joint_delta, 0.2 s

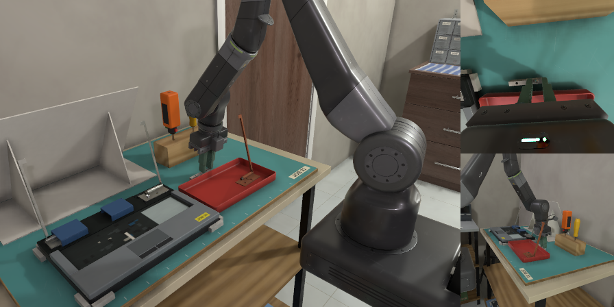R joints -11 44 97 -4 29 15, 557 22 840, 17 0 -99, -1 -100 0, 19. Torso joints 449. Base. Camera -119 666 1325, 60 -67 -43, -75 -67 -1

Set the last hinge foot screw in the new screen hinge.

R500500499500501500481 B500500500
